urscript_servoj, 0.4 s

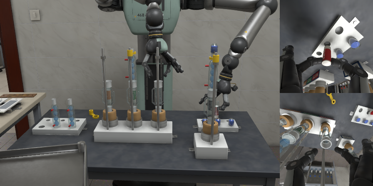R joints 112 3 -116 98 -60 7 79, 526 50 292, 20 7 -98, -27 96 1, 45, tips 0 -32 144, 23 94 136, 0 30 146, -23 95 135. L joints 77 74 -119 116 -37 -12 -29, 392 317 83, 15 -26 -95, 86 50 0, 16, tips 0 18 128, 23 -90 139, 0 -15 130, -23 -92 138. Torso joints 793. Base. Camera 1784 99 611, -95 -10 -31, -9 100 -3
servoj([1.9548, 0.0590, -2.0191, 1.7062, -1.0454, 0.1201, 1.3826]) # right
rq_move(164) # right
set_thumb([0.000, -0.032, 0.144]) # right
set_index([0.023, 0.094, 0.136]) # right
set_middle([0.000, 0.030, 0.146]) # right
set_ring([-0.023, 0.095, 0.135]) # right
servoj([1.3488, 1.2969, -2.0761, 2.0207, -0.6378, -0.2137, -0.5019]) # left
rq_move(223) # left
set_thumb([0.000, 0.018, 0.128]) # left
set_index([0.023, -0.090, 0.139]) # left
set_middle([0.000, -0.015, 0.130]) # left
set_ring([-0.023, -0.092, 0.138]) # left
set_torso([0.793])
set_base([0.000, 0.000, 0.0000])

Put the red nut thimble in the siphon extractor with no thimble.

servoj([2.1316, 0.1447, -1.9368, 1.7649, -1.0980, 0.2839, 1.2381]) # right
rq_move(194) # right
set_thumb([0.000, -0.026, 0.145]) # right
set_index([0.023, 0.101, 0.130]) # right
set_middle([0.000, 0.021, 0.145]) # right
set_ring([-0.023, 0.102, 0.130]) # right
servoj([1.4718, 1.2272, -1.9803, 2.1441, -0.8529, -0.2279, -0.2692]) # left
rq_move(252) # left
set_thumb([0.000, 0.013, 0.125]) # left
set_index([0.023, -0.082, 0.143]) # left
set_middle([0.000, -0.005, 0.125]) # left
set_ring([-0.023, -0.085, 0.142]) # left
set_torso([0.795])
set_base([0.000, 0.000, -0.0001])
